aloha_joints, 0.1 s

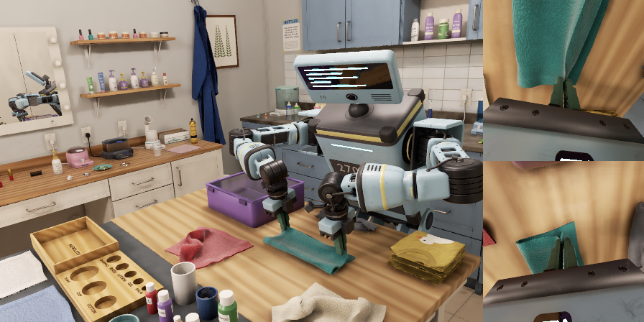R joints 122 23 -98 98 -78 86 -16, 455 -68 43, -20 0 -98, -98 1 20, 5. L joints 122 38 -99 105 100 -87 -24, 460 166 42, -19 0 -98, -98 0 19, 4. Torso joints 367. Base. Camera 1304 771 619, -61 -75 -27, -76 64 -7
[2.136, 0.664, -1.720, 1.832, 1.746, -1.520, -0.425, 0.04, 2.125, 0.400, -1.705, 1.711, -1.360, 1.503, -0.276, 0.04, 0.367, 0.000, 0.000, 0.000]

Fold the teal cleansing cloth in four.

[2.121, 0.629, -1.719, 1.746, 1.836, -1.577, -0.477, 0.03, 2.099, 0.383, -1.690, 1.634, -1.275, 1.553, -0.335, 0.03, 0.368, 0.000, 0.000, 0.000]
